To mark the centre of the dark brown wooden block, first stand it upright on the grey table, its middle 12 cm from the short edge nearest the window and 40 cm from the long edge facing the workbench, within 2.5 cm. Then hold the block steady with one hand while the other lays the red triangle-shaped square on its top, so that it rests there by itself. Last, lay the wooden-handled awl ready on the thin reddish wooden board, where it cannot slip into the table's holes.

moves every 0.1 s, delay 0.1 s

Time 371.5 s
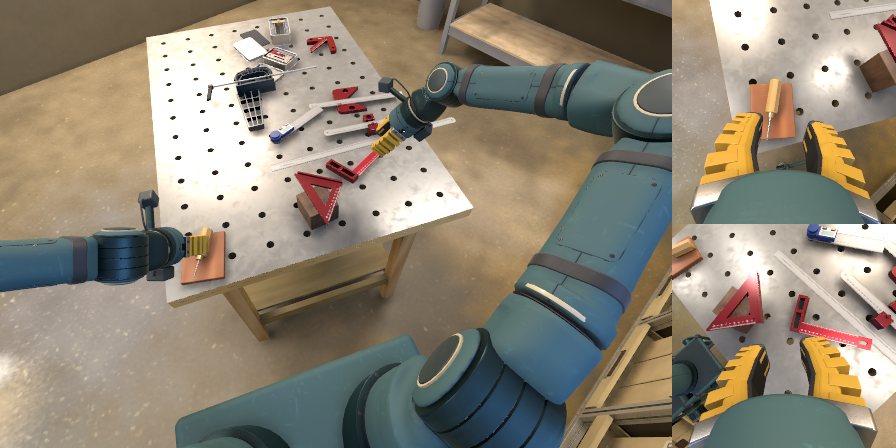C558 R526637396445582514527501596036e593563323 L424645332501582557600500497046e381549257

hold
hold
hold
hold
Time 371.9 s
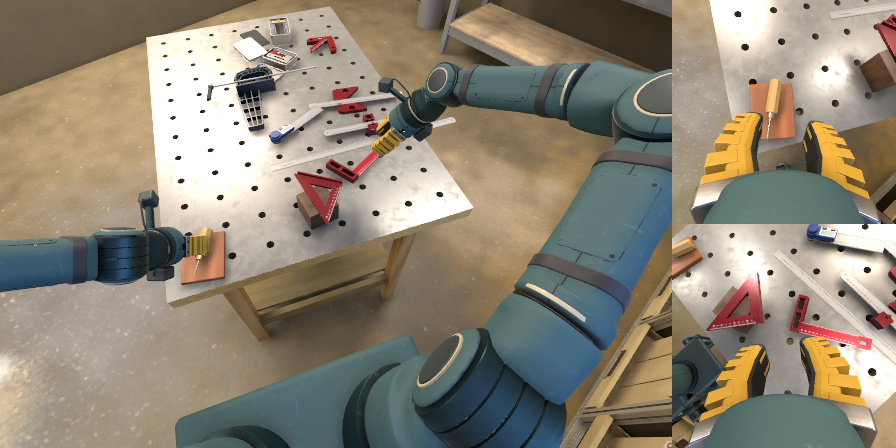C558 R526637396445582514527501596036e593563323 L424645332501582557600500497046e381549257

hold
hold
hold
hold
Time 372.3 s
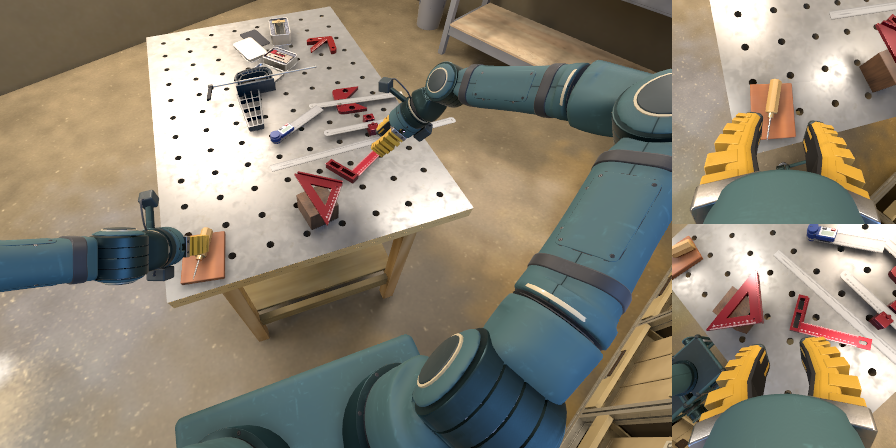C558 R526637396445582514527501596036e593563323 L424645332501582557600500497046e381549257

done
